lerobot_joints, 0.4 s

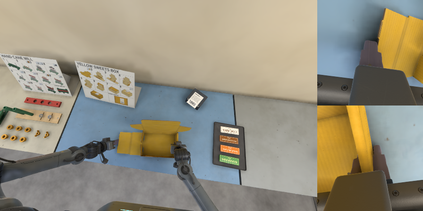R joints -21 10 -34 96 24 -54 10, 291 -111 23, 33 2 -95, 5 -100 0, 13. L joints 16 65 -88 96 4 -10 99, 270 302 28, 35 -37 -86, 6 -91 41, 0. Torso joints 717. Base. Camera 216 6 945, 36 4 -93, 10 -99 0
{"right_j1.pos": -21.4, "right_j2.pos": 9.8, "right_j3.pos": -34.1, "right_j4.pos": 96.0, "right_j5.pos": 24.2, "right_j6.pos": -53.8, "right_j7.pos": 9.9, "right_grip.pos": 14, "left_j1.pos": 16.2, "left_j2.pos": 64.7, "left_j3.pos": -88.0, "left_j4.pos": 96.1, "left_j5.pos": 3.8, "left_j6.pos": -9.9, "left_j7.pos": 99.2, "left_grip.pos": 0, "t1.pos": 717.5, "forward.pos": 0.0, "left.pos": 0.0, "turn_left.pos": 0.0}

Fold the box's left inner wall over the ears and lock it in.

{"right_j1.pos": -21.5, "right_j2.pos": 9.8, "right_j3.pos": -34.4, "right_j4.pos": 95.2, "right_j5.pos": 24.4, "right_j6.pos": -52.1, "right_j7.pos": 10.2, "right_grip.pos": 9, "left_j1.pos": 15.1, "left_j2.pos": 63.0, "left_j3.pos": -89.4, "left_j4.pos": 90.7, "left_j5.pos": 10.4, "left_j6.pos": 8.9, "left_j7.pos": 104.5, "left_grip.pos": 0, "t1.pos": 717.2, "forward.pos": 0.0, "left.pos": 0.0, "turn_left.pos": 0.0}
